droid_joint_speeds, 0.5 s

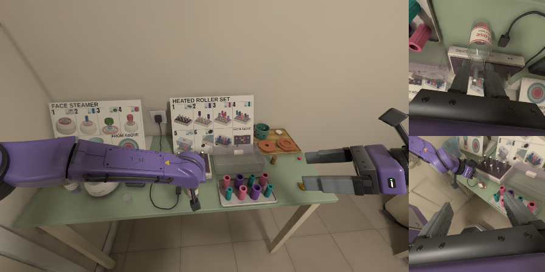R joints 149 125 82 141 -20 -103 -151, 306 -293 337, 52 68 -52, 70 -69 -20, 94. L joints 122 10 61 107 -80 -67 110, 491 -44 119, 49 -8 -87, 16 99 0, 29. Torso joints 712. Base. Camera 134 -17 618, 75 -15 -64, -20 -98 0

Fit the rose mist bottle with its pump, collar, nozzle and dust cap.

[-0.04, 0.00, 0.00, -0.01, -0.02, -0.01, 0.06, 0.00, 0.05, 0.02, 0.02, 0.04, 0.05, -0.02, 0.00, 0.47, 0.000, 0.000, 0.000, 0.000]
